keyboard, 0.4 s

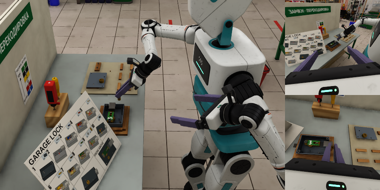R -120 954 1304, -64 76 6, 9 0 100, 14. L 155 724 903, -64 41 65, 67 -13 74, 128. Base. Camera 1043, 0 59 81, 100 0 0

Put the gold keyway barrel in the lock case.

R> d3 f5 s84 q3 x14
